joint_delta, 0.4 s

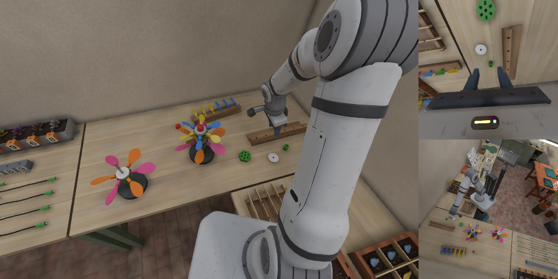R joints -6 25 118 -28 35 -84, 539 -6 208, 12 -26 -96, 92 40 0, 41. Torso joints 598. Base. Head 11 53. Camera -4 165 801, 59 12 -80, 20 -98 0

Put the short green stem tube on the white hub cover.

R607612406509480485500 B500500500
